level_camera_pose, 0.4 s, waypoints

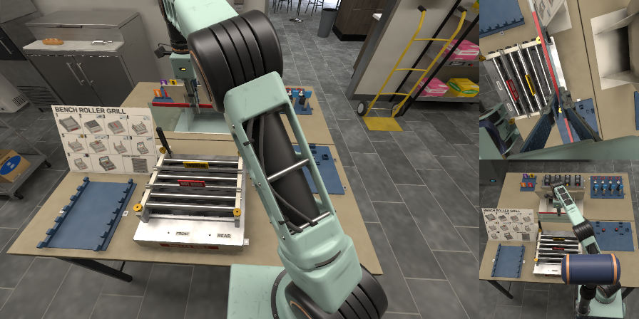R -150 384 560, -1 100 0, 5 0 100, 3. Base. Head 3 50. Camera 717, 0 76 65, 100 0 0
R463596390499600500505500600003 B500500500 E500500

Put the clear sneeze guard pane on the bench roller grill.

R463604390499600500505500600000
